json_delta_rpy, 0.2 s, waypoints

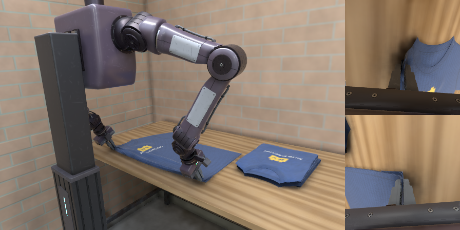R 265 -304 28, 50 1 -87, -87 -1 -50, 4. L 259 316 28, 50 0 -87, 87 1 50, 7. Base. Camera -470 -833 522, 72 65 -24, 66 -75 -5

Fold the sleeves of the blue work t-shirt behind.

{"right": {"position": {"x": -0.3, "y": 0.2, "z": 2.3}, "rotation": {"roll": 0.0, "pitch": 0.0, "yaw": -0.5}, "grip": 0.27}, "left": {"position": {"x": -0.4, "y": -0.9, "z": 1.3}, "rotation": {"roll": 0.1, "pitch": 0.0, "yaw": 0.0}, "grip": 0.27}, "base": {"forward": 0.0, "left": 0.1, "turn_left": 0.0}}
